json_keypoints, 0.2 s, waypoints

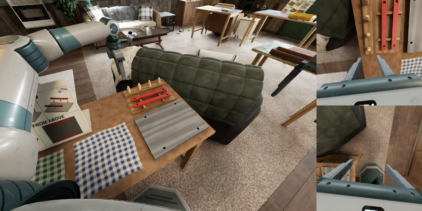R 489 -432 1077, 0 0 -100, -82 -57 0, 128. L 717 338 972, 0 0 -100, -76 -65 0, 58. Base. Head 9 48. Camera 133 12 1386, 66 11 -75, 16 -99 0
{"right": {"points": [488.7, -432.0, 1196.9, 549.5, -389.5, 1077.0, 428.3, -474.4, 1076.8]}, "left": {"points": [717.1, 337.8, 1091.8, 687.3, 312.8, 971.7, 747.1, 363.3, 971.9]}, "base": [0.0, 0.0, 0.000], "head": [0.160, 0.838]}

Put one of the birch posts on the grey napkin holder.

{"right": {"points": [488.8, -431.8, 1197.0, 549.6, -389.3, 1077.1, 428.5, -474.3, 1076.9]}, "left": {"points": [719.9, 332.5, 1073.0, 690.4, 307.7, 952.9, 749.7, 357.8, 953.1]}, "base": [0.0, -0.1, 0.000], "head": [0.161, 0.837]}
